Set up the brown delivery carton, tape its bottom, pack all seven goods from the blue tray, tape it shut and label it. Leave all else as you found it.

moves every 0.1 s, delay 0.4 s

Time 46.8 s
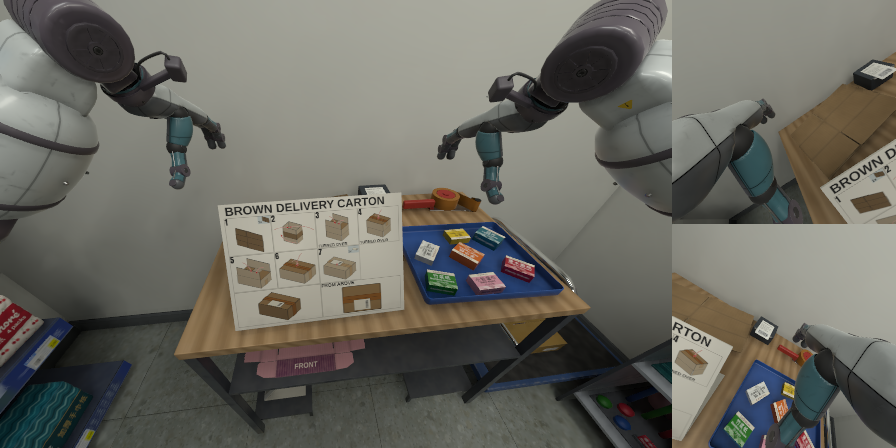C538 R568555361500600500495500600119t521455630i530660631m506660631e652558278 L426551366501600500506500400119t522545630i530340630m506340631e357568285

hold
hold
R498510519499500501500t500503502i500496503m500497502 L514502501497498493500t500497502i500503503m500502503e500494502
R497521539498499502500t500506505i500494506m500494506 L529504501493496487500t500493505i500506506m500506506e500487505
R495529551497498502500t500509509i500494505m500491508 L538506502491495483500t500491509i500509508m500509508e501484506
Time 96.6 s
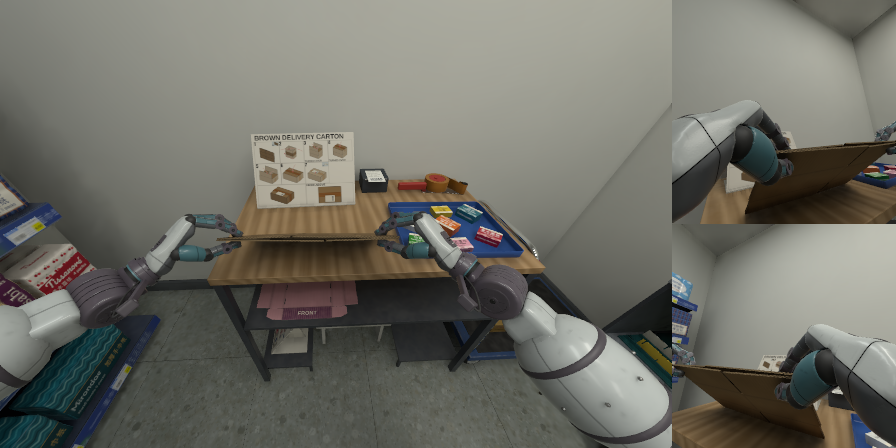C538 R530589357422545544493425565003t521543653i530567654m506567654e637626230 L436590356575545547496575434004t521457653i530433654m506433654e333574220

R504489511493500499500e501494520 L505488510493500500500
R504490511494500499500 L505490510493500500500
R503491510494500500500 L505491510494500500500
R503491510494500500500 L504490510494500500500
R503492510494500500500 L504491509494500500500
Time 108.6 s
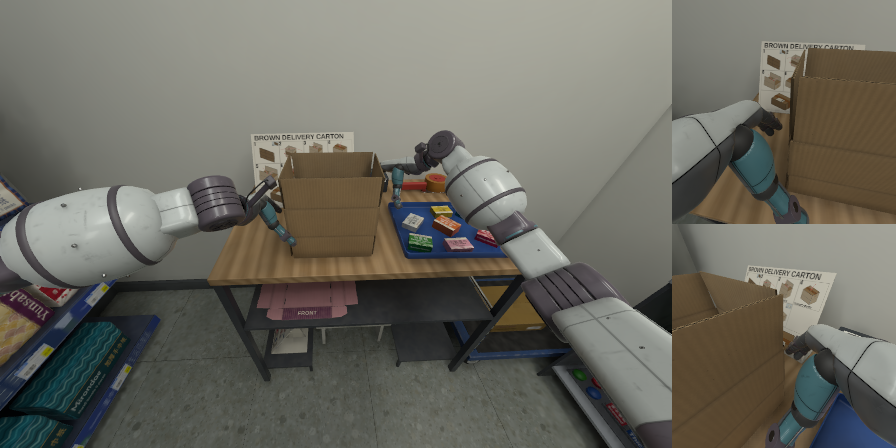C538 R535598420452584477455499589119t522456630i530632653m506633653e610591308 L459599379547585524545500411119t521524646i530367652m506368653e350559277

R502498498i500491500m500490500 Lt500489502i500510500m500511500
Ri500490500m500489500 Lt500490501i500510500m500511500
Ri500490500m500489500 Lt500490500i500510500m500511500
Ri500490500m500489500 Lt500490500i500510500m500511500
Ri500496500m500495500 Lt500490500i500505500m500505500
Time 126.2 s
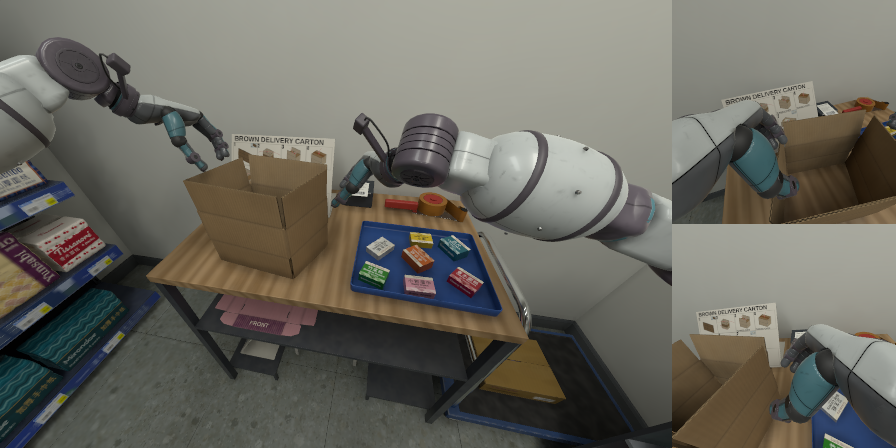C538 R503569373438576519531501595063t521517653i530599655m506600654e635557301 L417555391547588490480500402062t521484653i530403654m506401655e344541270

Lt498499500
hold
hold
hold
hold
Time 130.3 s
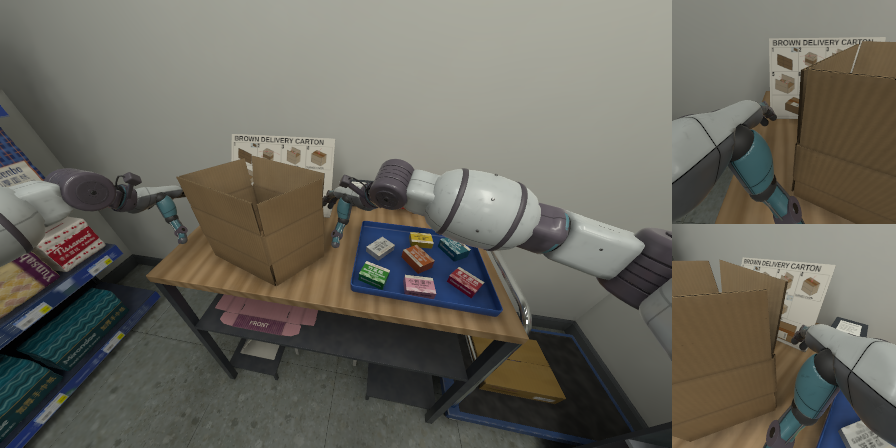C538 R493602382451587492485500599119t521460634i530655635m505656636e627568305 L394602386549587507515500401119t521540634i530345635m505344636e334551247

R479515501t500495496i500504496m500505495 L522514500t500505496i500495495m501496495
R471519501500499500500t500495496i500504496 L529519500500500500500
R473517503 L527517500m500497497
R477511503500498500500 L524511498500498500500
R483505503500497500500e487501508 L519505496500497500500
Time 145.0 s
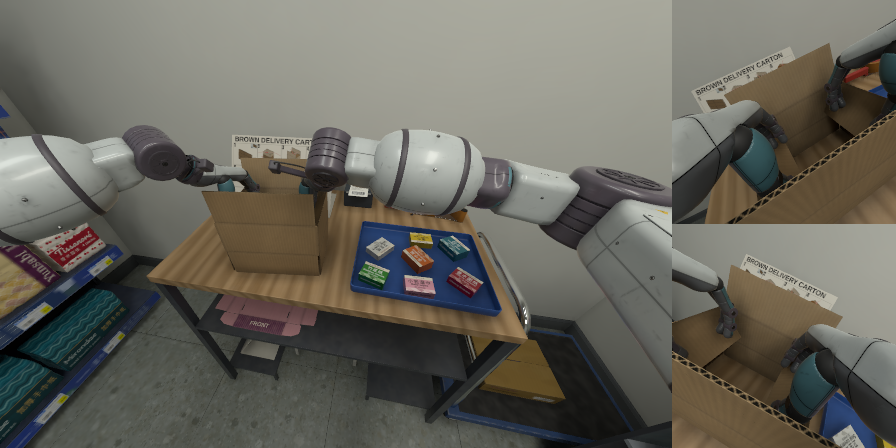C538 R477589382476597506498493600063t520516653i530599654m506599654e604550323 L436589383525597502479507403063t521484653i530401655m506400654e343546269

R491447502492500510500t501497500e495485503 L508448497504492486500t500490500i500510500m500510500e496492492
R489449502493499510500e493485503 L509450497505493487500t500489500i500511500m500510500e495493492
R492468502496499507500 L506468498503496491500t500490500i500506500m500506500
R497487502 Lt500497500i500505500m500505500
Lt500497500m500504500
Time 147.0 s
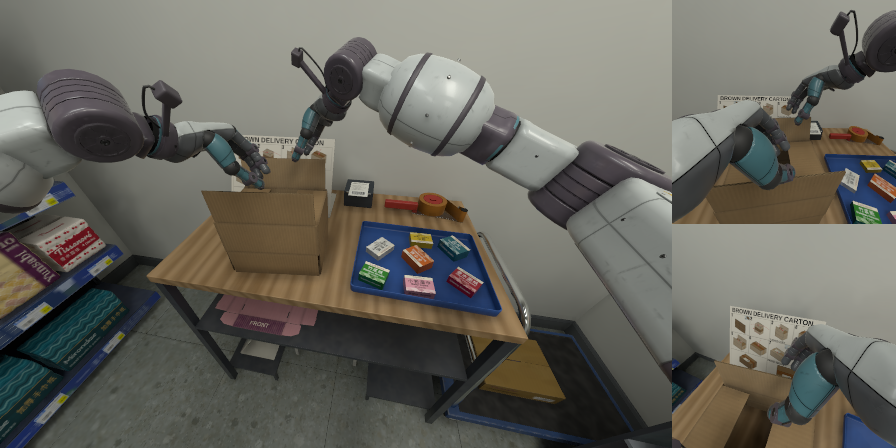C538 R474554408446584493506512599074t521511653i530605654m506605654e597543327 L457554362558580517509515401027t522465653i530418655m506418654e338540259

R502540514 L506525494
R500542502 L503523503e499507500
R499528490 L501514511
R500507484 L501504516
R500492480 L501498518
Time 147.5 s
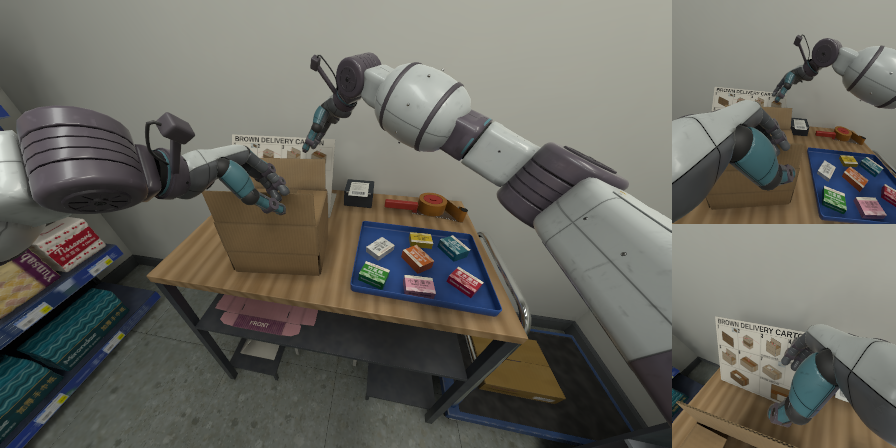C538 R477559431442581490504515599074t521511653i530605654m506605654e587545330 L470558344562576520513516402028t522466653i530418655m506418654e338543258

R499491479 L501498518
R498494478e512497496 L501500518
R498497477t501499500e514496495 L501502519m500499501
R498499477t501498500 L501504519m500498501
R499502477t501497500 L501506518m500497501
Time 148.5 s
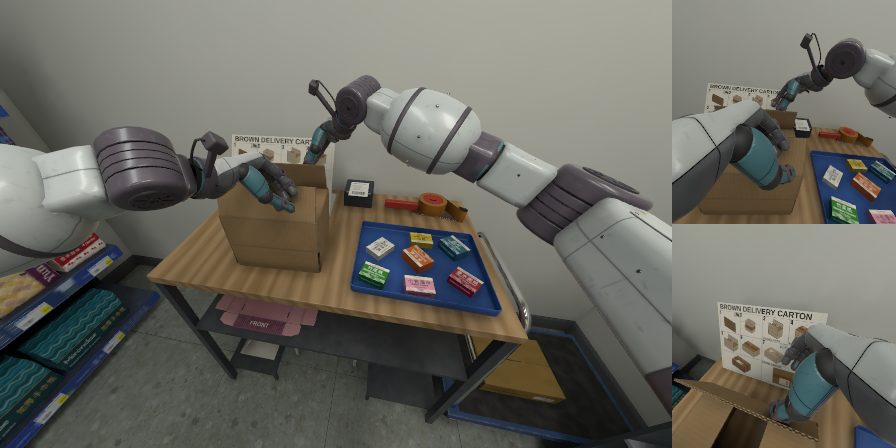C538 R477568416442581492505514599067t522517653i530605654m506605654e598551326 L472565358562576520512516402026t522466653i530418655m506422653e342546266

R510517484t496485500 L501515513m499492502
R512518487t496485500 L501517511m499491503
R513521489t494486499 L500517510
R513521492t494490499 L499515513m499491503
R512520494t494494499e514507491 L499512517501500500500
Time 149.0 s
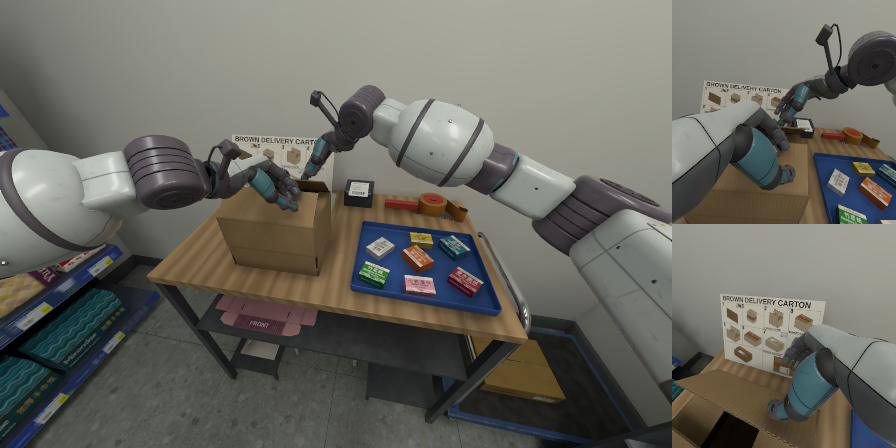C538 R479572406442581492505514599068t524517653i530605654m506605654e605555323 L472570366562576520512516402026t522466653i530418655m506421654e344548269

R508515497t494498499e510503494 L499507522m499492502
Rt494501500 L500505524501500500500
Rt494504500 L499503525502499500500m500496501
Rt494506500 L499503523m500498501e507500510
Rt495506500 L500505516m500505499
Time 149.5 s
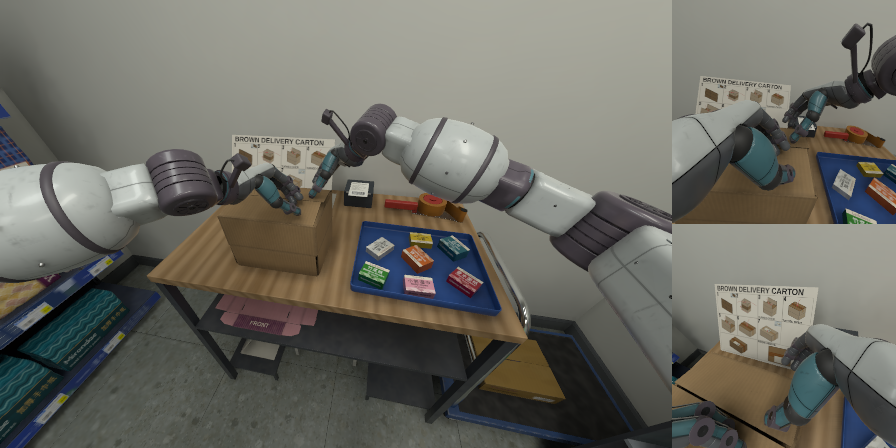C538 R485580401442581491505514599082t523502653i530605654m506605654e612559318 L472577372562576520512516402028t522466653i530418655m506417655e346552272

Rt495506500 L500508509501500501500t497499500m500506499
Rt496505500 L500508504t497498499m500505499
R501503502t496505500 Lt496498499
Rt496505500
Rt496506499 L500503501t495499499m500501499
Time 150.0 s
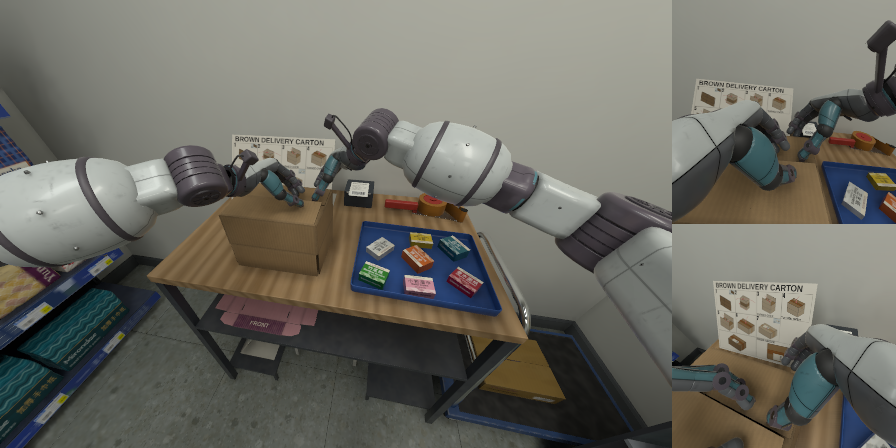C538 R486582400442581491505515599078t520506653i530605654m506605654e613559318 L472578382562575522512518402032t524467654i530418655m505413656e349552277

hold
R505497502t497506499
R511486501t497505500 L499504501t495500500
R519480504501500498500t501504500i500496500m500497500 Lt494501501
R526482508501500496500t503505500i500494500m500495500 L499505501m500499501
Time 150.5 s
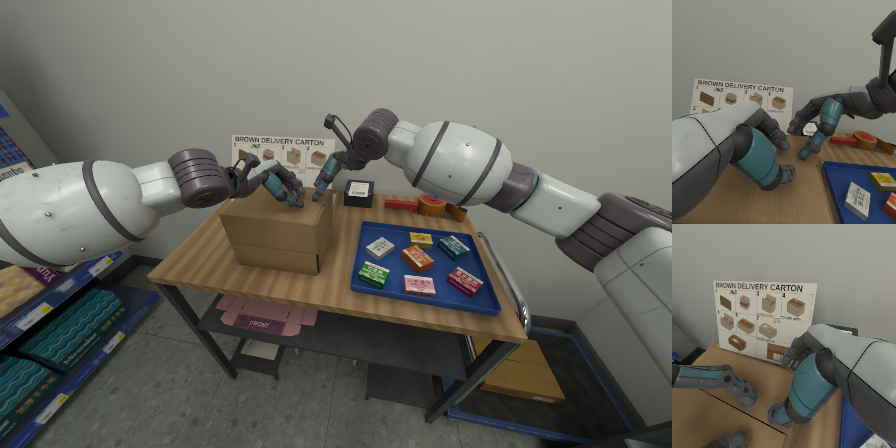C538 R486581400442581491505515599075t520509653i530605654m506605654e613559318 L472579383562575522512519403027t523465653i530418655m505418654e349553277

R533491515501501493500t503504500
R540499523501501490500i500496500m500495500e508485497
R543505527500501488500t501503500m500499500e506485498
R545506528500501487500t500500501i500499500e504486499 Lm500498502
R545506528501501487500t500501500i500498500m500499500e503489499 L499506501t495501499m500497502
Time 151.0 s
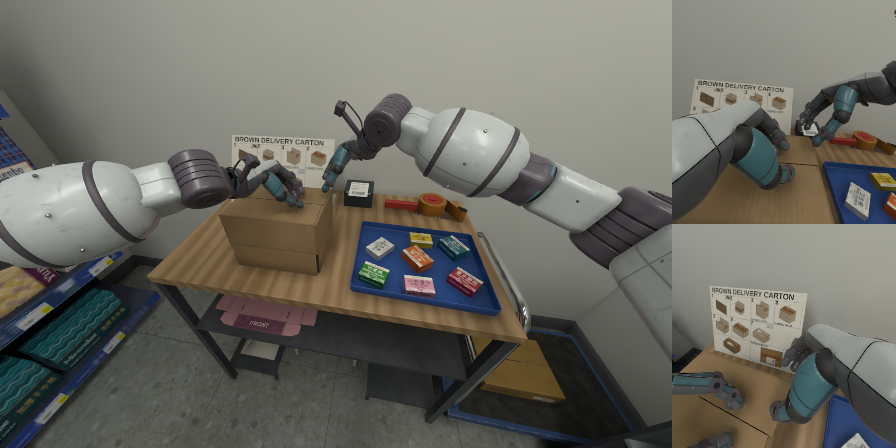C538 R494575402445583492506514599064t520517653i530600654m506601654e616556317 L472579383562575523512519403026t522465654i530418655m506419654e349553277

R545506528502501487500t500499500i500500501e503489499 L500506501500500500500
R544508527501502487500e501490500
R543511527501502487500i500501500e499493501 Lt494502500m500496501
R542515526501501487500e500495500
R541519524501501489500e501498500
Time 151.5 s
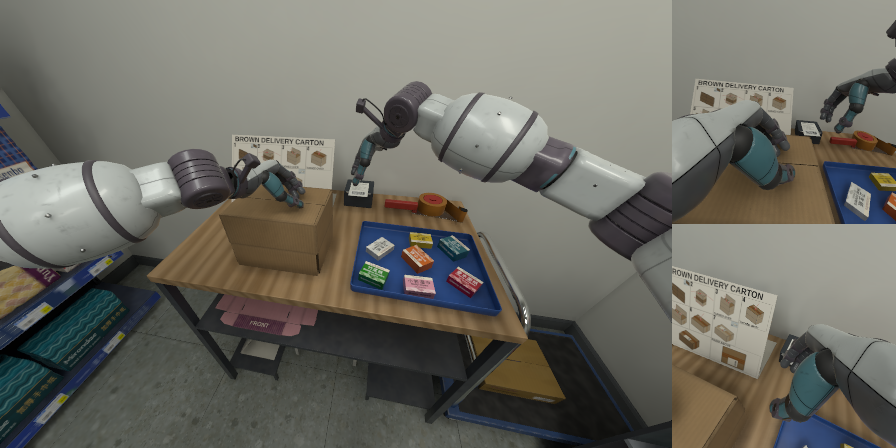C538 R517577415463593494510511599058t521519653i530597654m506599654e620549315 L472579383562575523512519403026t522465653i530418655m506419654e349553277

R541524523501501490500e502502499
R540527522501501491500e502506498 Lt495503500
R539530522502501492500e502508498 Lm499498501
R538532521501501492500e501508498
R539532521501501492500e500507499
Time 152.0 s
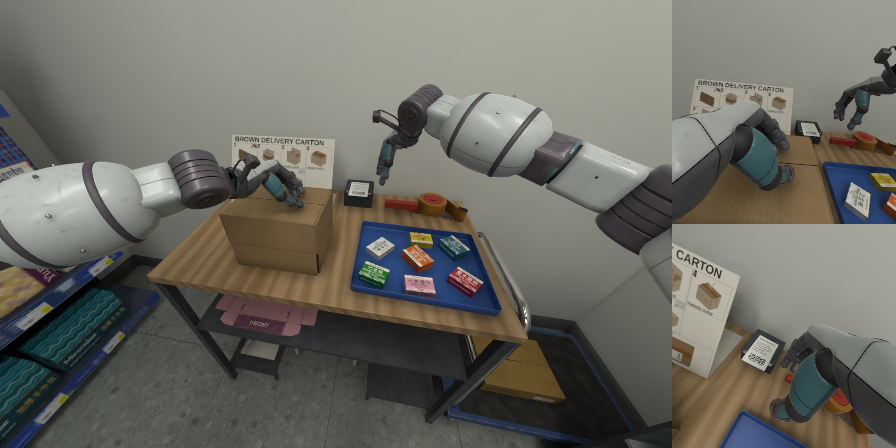C538 R540584427482598495514507599059t521518653i530598655m506598654e620546315 L472579383562575523512519403027t521465653i530418655m506417654e349553277

R538531521501501492500
R539532521501501491500
R538532521502501491500 Lt495503501
R530525517502501493500 Lt495504501
R516514509
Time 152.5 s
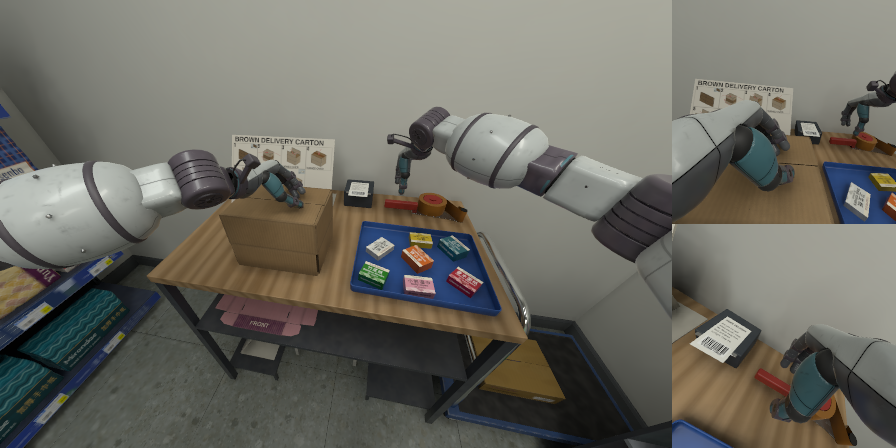C538 R561599438496600497516504599059t521518653i530598655m506598654e620550315 L472579383562575523512519403028t521465653i530418655m506417655e349553277

L499506501m500499501
Lt496504500
hold
hold
hold
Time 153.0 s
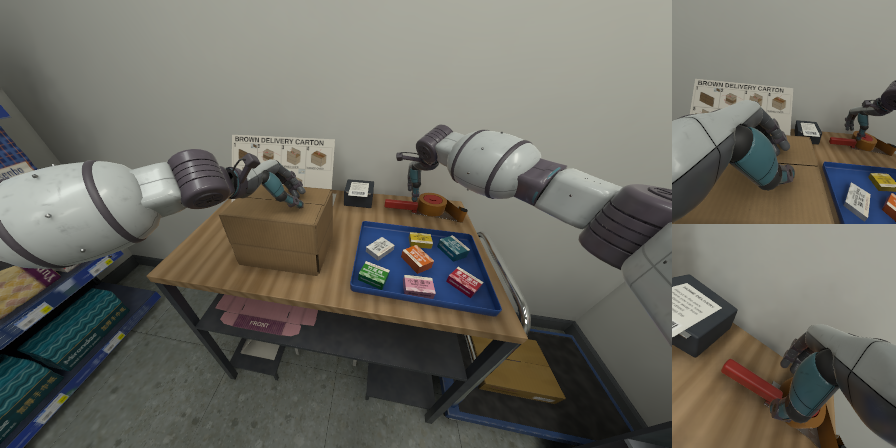C538 R575610445507600498517501598059t521518653i530598655m506598654e618554315 L472579383562575523512519403028t521466653i530418655m506417655e349553277

R499502502
hold
R499502502
Lm499498500
hold
hold
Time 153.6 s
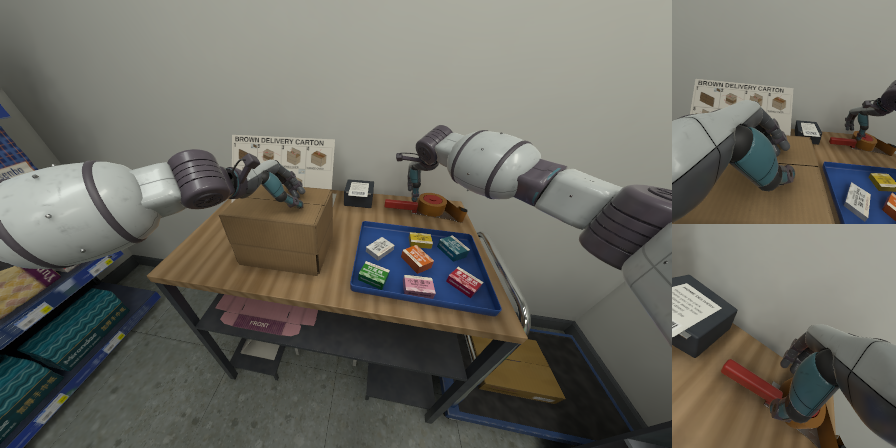C538 R575610445507600499518500598059t521518653i530598655m506598654e618554316 L472579383562575523512519403028t521466653i530418655m506418655e349553277

R498508500t500503500i500496500m500497500
R496515499500501500500t500505500i500495500m500496500e499502501 Lm500499501
R495520498499502500500i500495500m500496500
R495518498t500504500i500495500m500496500 L500507501
R496519498500501500500t500503500i500495500m500496500 Lm500499501
R497520499t500503500i500496500m500496500
R498520500t500503500m500496500
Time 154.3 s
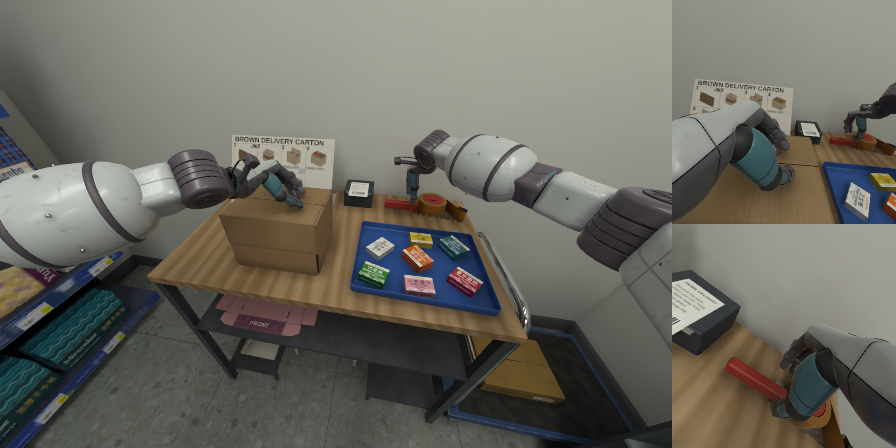C538 R574613445507600499518500598054t521520653i530595655m506595654e618555316 L472579383562575523512519403028t521466653i530418655m505417654e349553277

R499519501t500503500
R500512501t500502500i500497500m500500501
Rt500507499i500494499m500499500 Lm500499500
Rt500501500i500501500m500499500 Lt495502500
Rt500503500i500498500m500498500 Lm500500501
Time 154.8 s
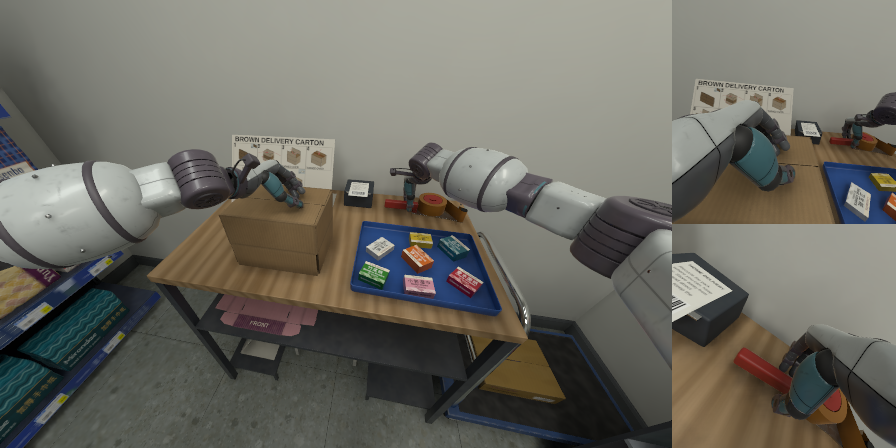C538 R573623444507600498520500598042t521526653i530588655m506588654e617559316 L472579383562575523512519403028t522466653i530418655m506418655e349553277

Rt500499501i500500501 Lm500500501
Rt500503500i500495500m500496500
Rt500504500i500494500m500495500
Rt500504500i500494500m500495500
Rt500504500i500494500m500495500
Rt500503500i500500499m500495500 Lt494502501m499500500
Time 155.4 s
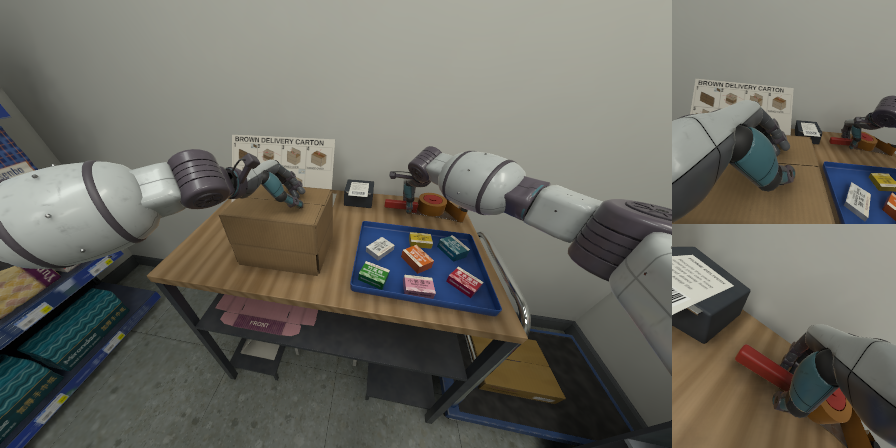C538 R573625444507600498520500598035t521530653i530585655m506587654e617560316 L472579383562575523512519403028t522466653i530418655m506418655e349553277

Rt500504500m500495500
Rt500504500i500502500m500495500
Rt500504500m500500499
Rt500508498i500495499m500496498 Lt495503500m500501500
Rt501518494i500488496m500493497
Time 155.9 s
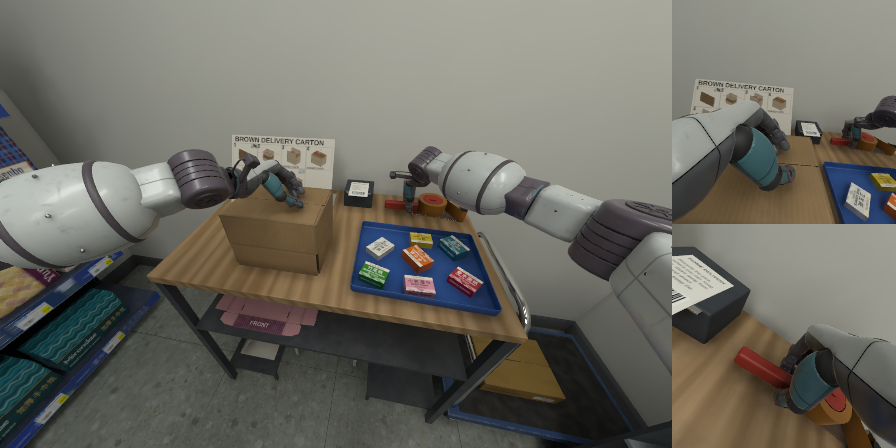C538 R573625444507600498520500598022t522535653i530577655m506579655e617560316 L472579383562575523512519403028t522466653i530418655m506418655e349553277

Rt503526491i500484494m501489496 Lm501501499
Rt503524491 Lt495503499
Rt502525491i499485495m501488496
L500507501
hold
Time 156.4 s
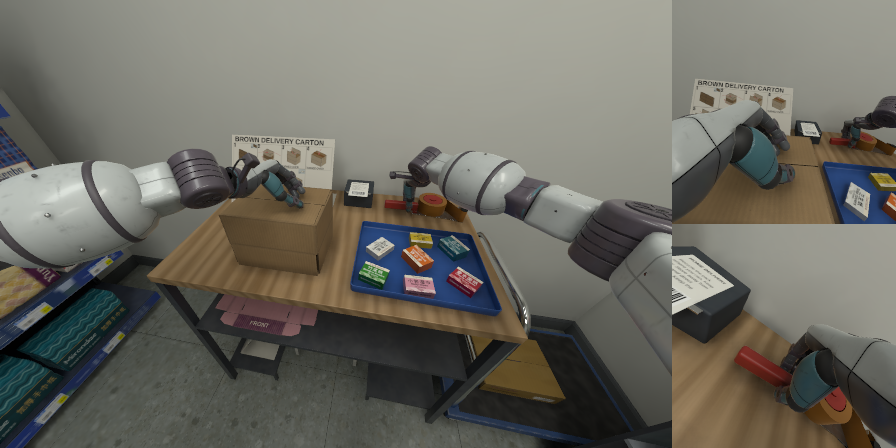C538 R573625444507600498520500598017t522540653i530577654m506577654e617560316 L472579383562575522512519403028t521466654i530418655m505417655e349553277

R500501501
R503492501499501499500t502521493i500488496m500490496 Lt498499500i500502499m499500500
R508474500499501497500t502518494i500490497m500491497 Lt500495499i500504499m500501500
R513458499499500496500t501516495i500491498m500492497e507477499 Lt500494499
R514451498499500496500t501514496i500492498e508474498
R517454497499500496500t501512497e509476496
R522458496499500495500i500493498e510480495 Lt499500500
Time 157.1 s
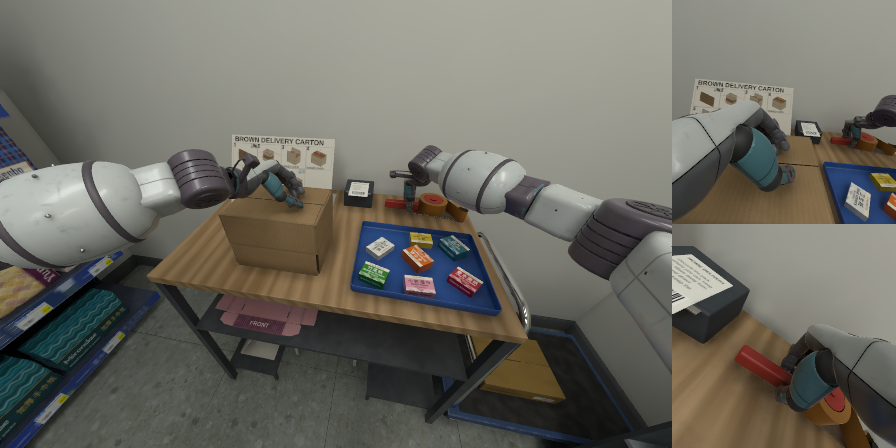C538 R573623444508600498520501598016t522540653i529576654m506577655e617560315 L472579383562575523512519403028t522466653i530420654m506417654e349553277

R528462495499500495500t501512497e512481493 Lt499501500i500499500
R529464495499500495500t501512497i500494498m500492496e512482492 Lt498502500i500498500
R533466494499501495500e513483491 Lm499500501
R535470493499500496500i500495498e514486490 Lt498502501
R539474493499500496500e516488487
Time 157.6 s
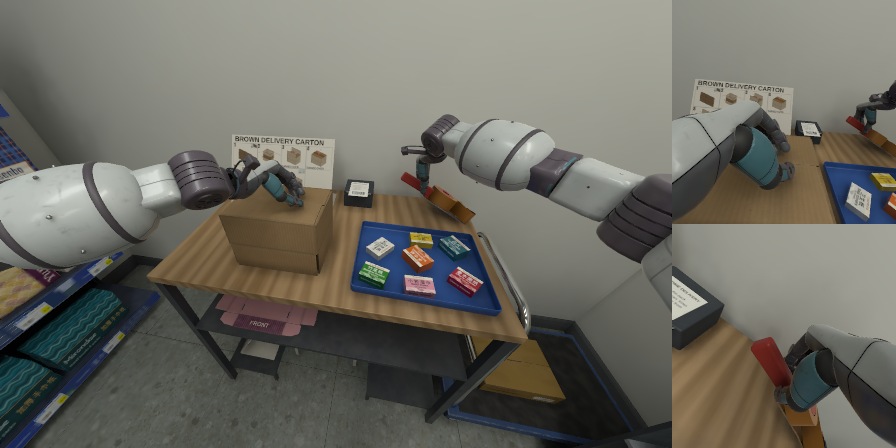C538 R582603442514599497520500598017t522539653i530576654m506578656e621549314 L472579383562575523512520403021t523461652i530422654m507418654e349554277

R541477493499500497500t501512497e515490488
R543482492499501499500e517494485
R545484491500501502500e521496480
R539480492501500504500e519495482 Lt499502501i500499501
R526467495501500505500e511490489
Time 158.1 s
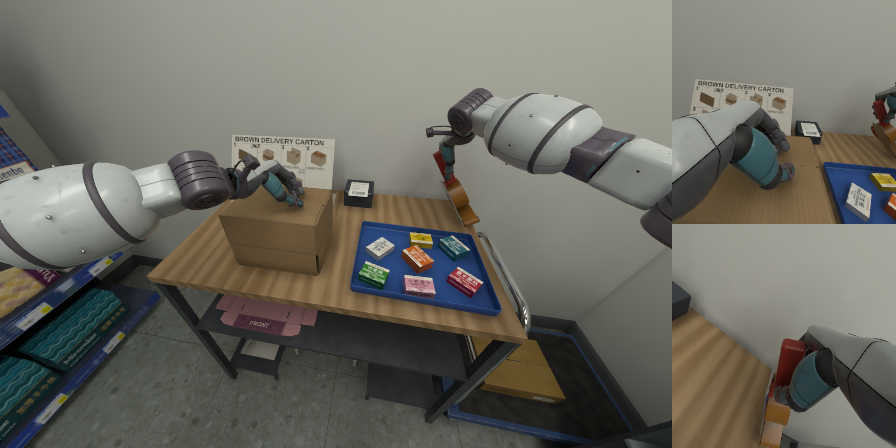C538 R601585439521598496520500598018t522539653i530576654m506577655e628541309 L472579383562575523512520403022t523462652i530420654m506419654e349553277

R507455498502499504500e504483496 Lt499503500
R491450498501498502500
R477451497501496501500
R467453497502494501500 Li500499500
R463457495502492502500t499512496i500495499
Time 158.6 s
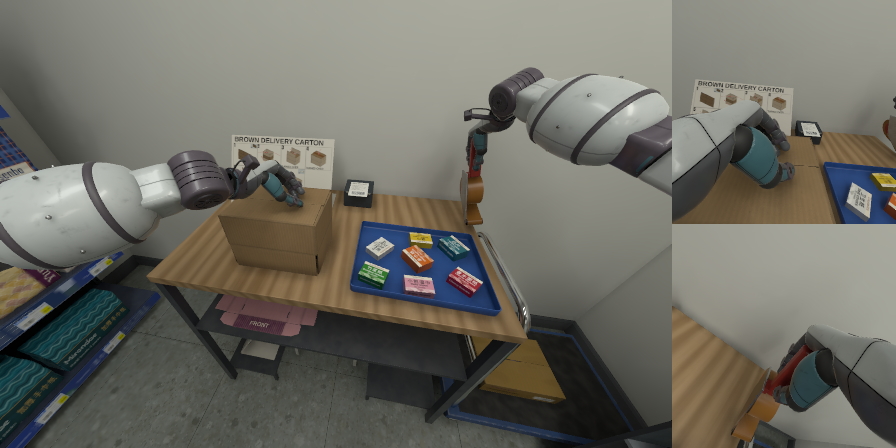C538 R619573435516599496520501598018t523539653i530576654m506577655e636538301 L471579383562575523512520403023t523462653i530419655m506419654e348554277

R461458494502492502500e495483502
R460457494502492502500
R459458495502492502500
R458460495502492503500
R457467494502492503500
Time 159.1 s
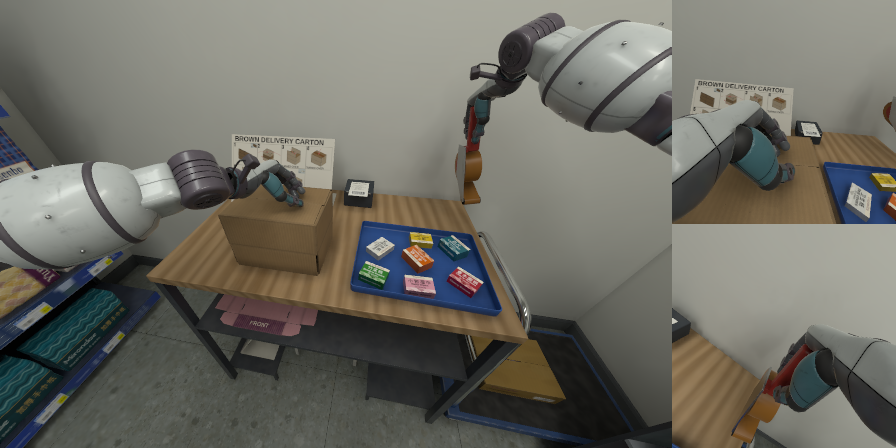C538 R605550432513599501510498599018t523539653i530577654m506577655e635530302 L472579383562575523512520403024t523463652i530418655m506420653e349553277

R454474493503492503500e492490505
R451480493503492502500e491492506
R447486492502493502500e490495506
R444494492502493502500t498511497e489499508
R444496492502493503500e489500508
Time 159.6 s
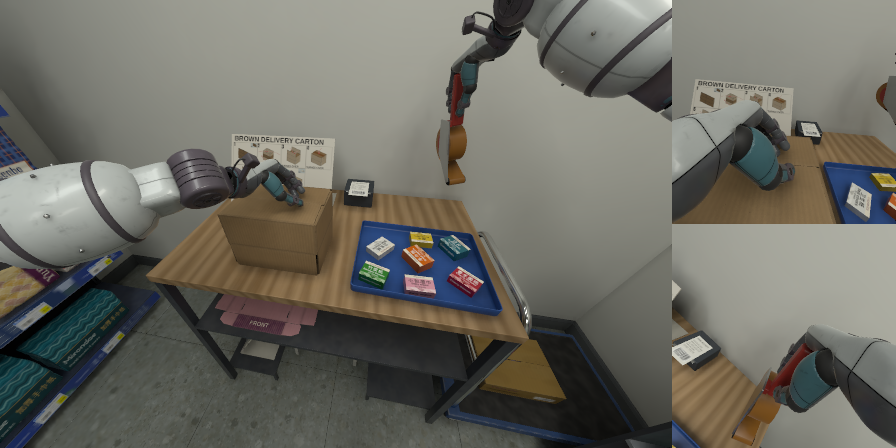C538 R584530429508599506497494600018t523539653i530577654m506577655e631523305 L472579383562575523512520403024t523463652i530418655m506420653e349553277

R443495492502492503500e486500511
R443497492502492502500e484499511
R443496492502493502500e483500512
R443498492502493503500e482501512
R443494492503493503500e481498512
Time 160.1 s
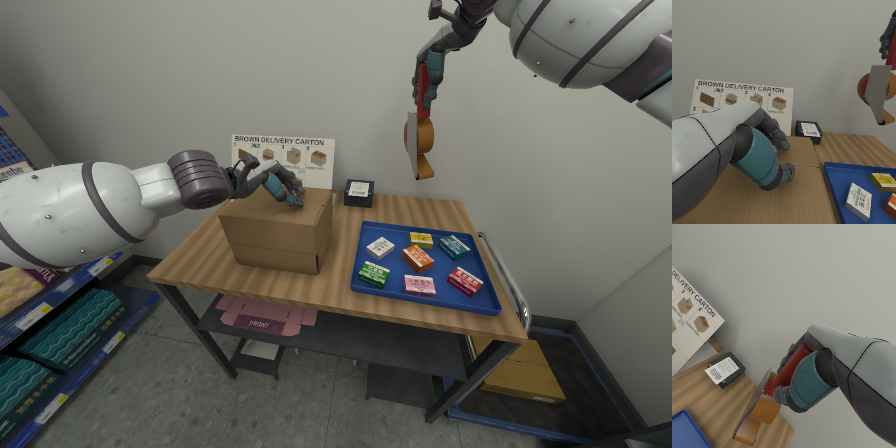C538 R557526425503599512484489598018t522538653i530576654m506577655e625521309 L472579383562575523512520403024t523463652i530418655m506420653e349553277

R444498492502492502500e480499512
R443497492502492502500e478500513
R444496492502493503500e477499513
R444497492503493503500e477499512
R456498493502494502500e481499510
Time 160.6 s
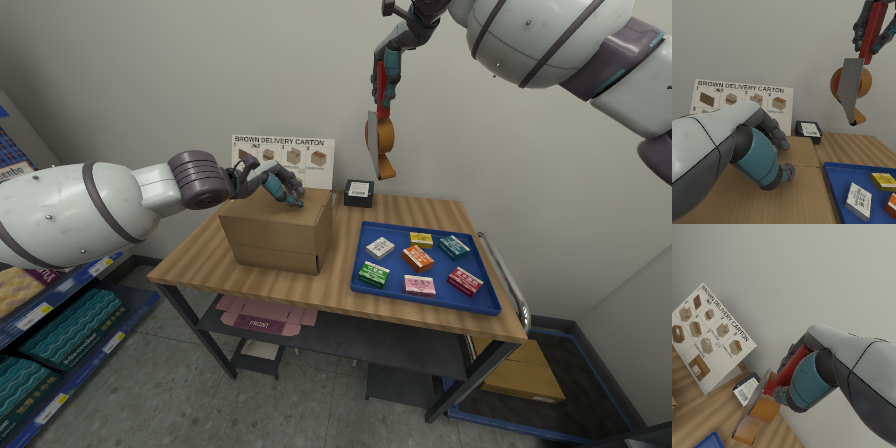C538 R528525421498599516472484595018t522538653i530576654m506577655e616521315 L472579383562575523512520403024t523463652i530418655m506420653e349553277

R476499497e490500505
hold
R502499501
hold
hold
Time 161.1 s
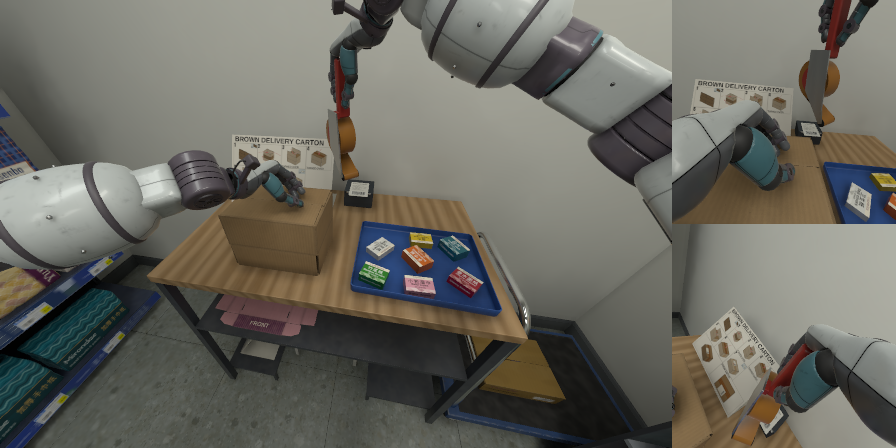C538 R502523417492598518462480590018t522538653i530576654m506577655e605520322 L472579383562575523512520403024t523463652i530418655m506420653e349554277

hold
R500499501
R500498501
hold
hold
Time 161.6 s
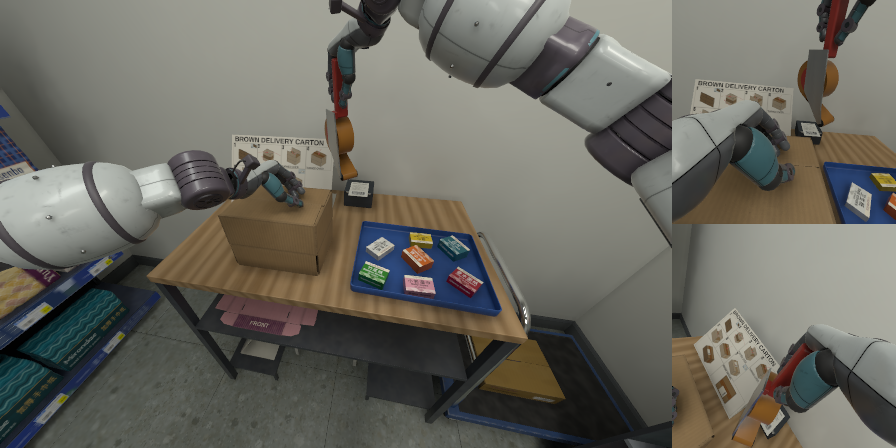C538 R501523417492598518462480590018t522538653i530576654m506577655e604520322 L472579383562575523512520403024t523463652i530418655m506420653e349554277

hold
R478500504500496501500t498515495i500494498m501492496
R456500508500492502500t499524492i499488496m501489495
R440500511499490502500t500527490i499487495m501489495e456499517
R440499512499490503500i500486495m500488495e457498514
R442498510499490503500t501527491e456499512
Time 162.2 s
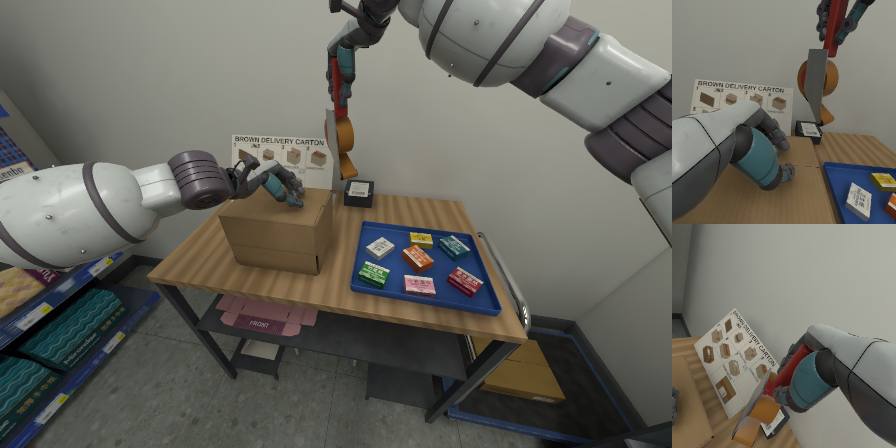C538 R501523417492598518462480590018t522538653i530576654m506577655e604520322 L472579383562575523512520403024t523463652i530418655m506420653e349554277

R445499510500490503500e452501513
R445499510500490503500e452501510
R444500509500490503500e451502508
R445498506500490503500e452499505
R447501503500489502500e452500503
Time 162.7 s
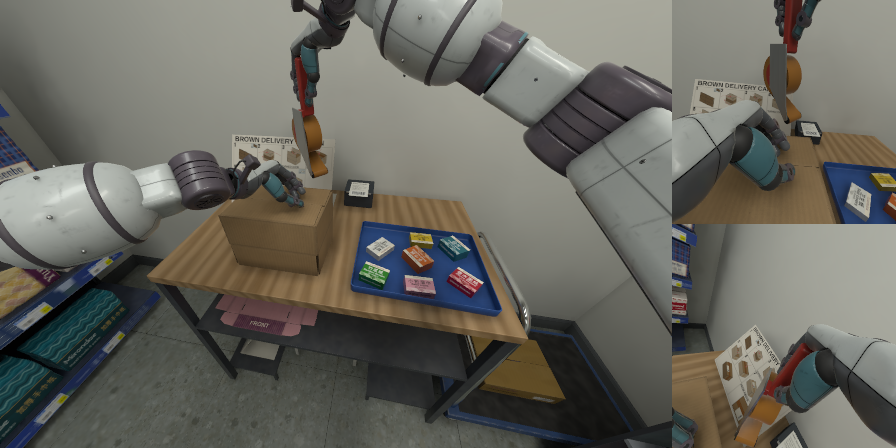C538 R475523421486598513449481584016t521539653i530576654m505576654e584520329 L472580383562575523512520403024t523464652i530418655m506420653e349554277

R450500498500486502500e453504501
R451502494501482502500e454504500
R452499490502480503500
R455503487501480502500
R459504483501480502500e463499494
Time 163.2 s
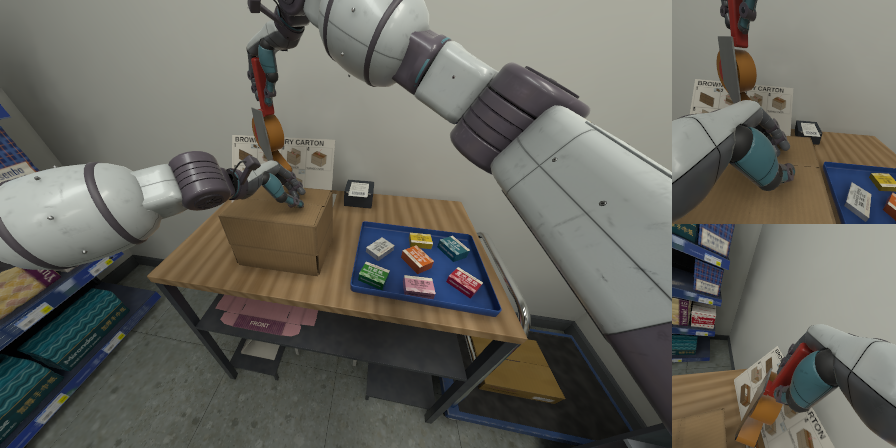C538 R450524424480598509437480575016t522539653i530576654m505576654e558520333 L472580383562575523512520403024t523464652i530418655m506420653e349554277

R463508479501481502500e472494495
R470514477500485500500e483492496
R477518476499489497500e489492497
R483521474498491494500e496493498
R486523471498492494500e501491498 Le500499500
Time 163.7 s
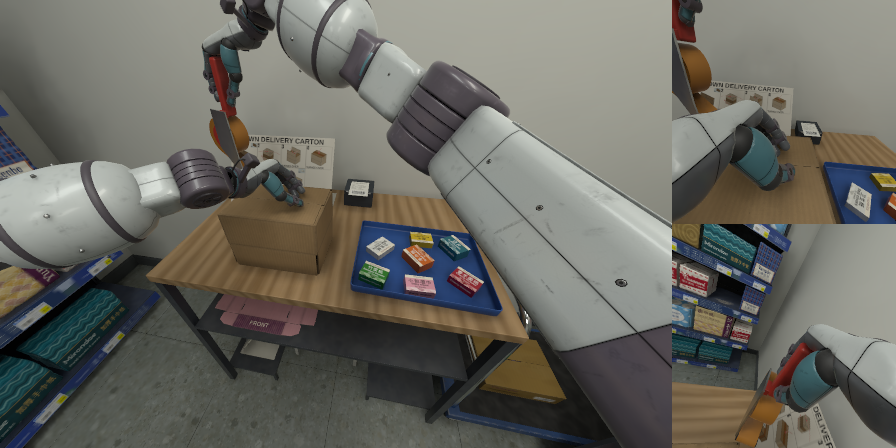C538 R424524417476597502415478548016t522539653i530576654m505576654e534520332 L472579383562575523512520403024t523464652i530418655m506420653e349553277

R489528470498492494500e505496500
R491526472498493494500e502501501
R494516482498495496500e499502499
Re498499499
hold
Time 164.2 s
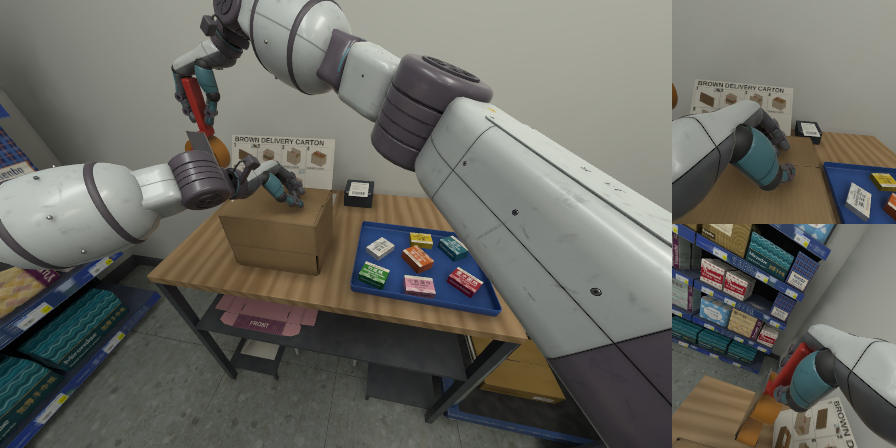C538 R412534404482598496406484529016t522539653i530576654m505576654e529517330 L472579383562575523512520403024t523464652i530418655m506420653e349553277

hold
hold
hold
R507499499497497494500
R513498497494495489500
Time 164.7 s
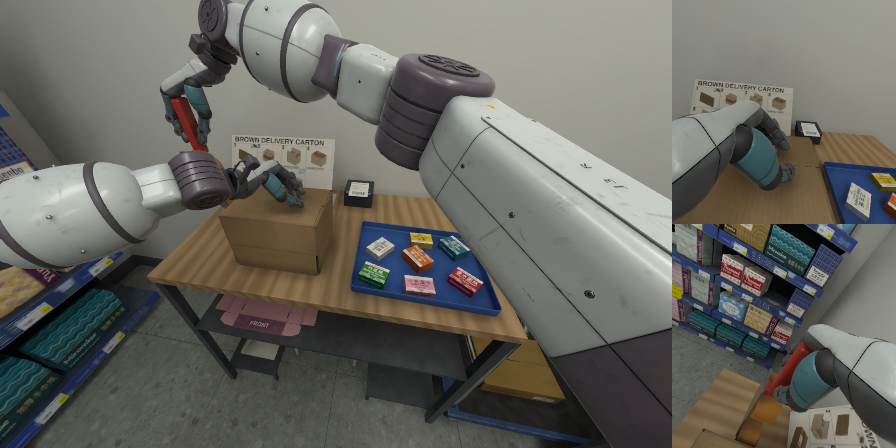C538 R409542396488599493403490522016t522539653i530576654m505576654e529516330 L472580383562575523512520403024t523464652i530418655m506420653e349553277

R515497496495495491500
R514498497497497495500t501528490i499488496m501489496
R516498499
R516498499
R515499498
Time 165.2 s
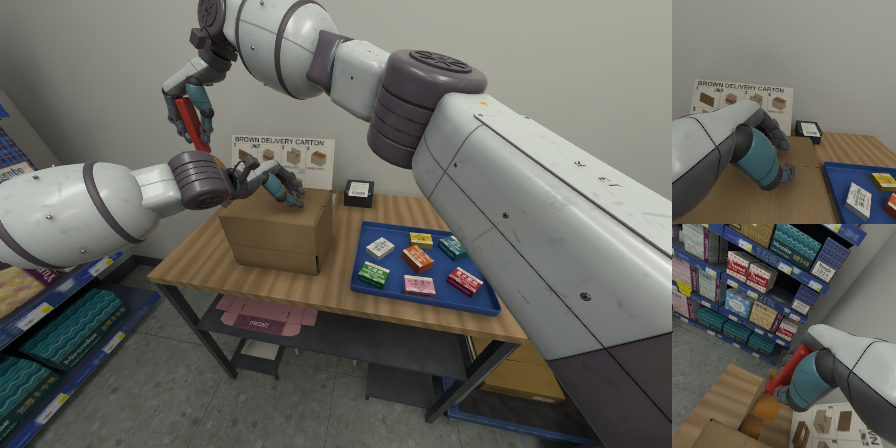C538 R412541395495599489402497520016t521539653i530575653m505576654e525515329 L472579383562575523512520403024t523464652i530418655m506420653e349553277

R513499498
R509499499
hold
hold
hold
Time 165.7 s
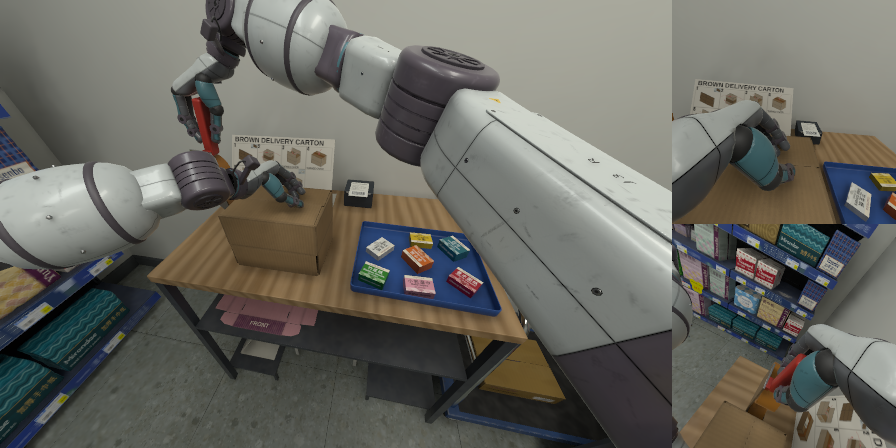C538 R419541394499599487401501517016t521539653i529575653m506575654e531515330 L472580383562575523512520403024t523464652i530418655m506420653e349553277

R506494499499500500500
R511488499500500502500
R515484499500500504500e523495502 Le499501500
R516485498500500505500e526497501
R517487498501500506500e530500502
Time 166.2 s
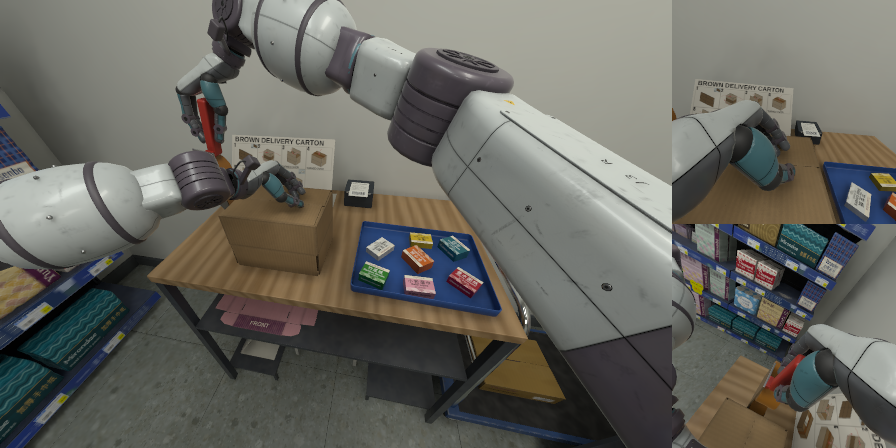C538 R422541393498599487401500517016t521540653i529577654m506576654e534515331 L472580383562575523512520403025t523464652i530418655m506420653e349553277

R518489498501500507500
R520492497500500508500
R520493497500500508500
R521494497501500509500
R521496497501500509500
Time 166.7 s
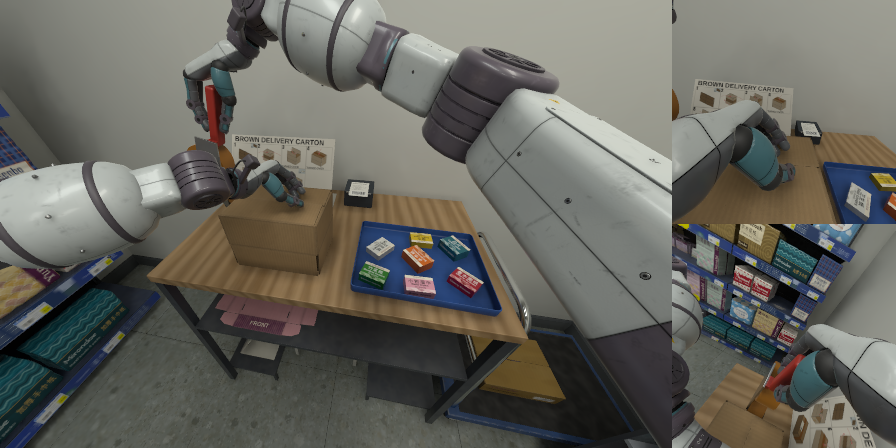C538 R428533392486598490402488517016t521540653i529577654m506576654e547515332 L472579383562575523512520403025t523464652i530418655m506420653e349552277

R521499497501500508500e532513499
R520501497500499506500e527512498
R520502497500499505500e526511497
R521504497500500504500
R523504498500500502500
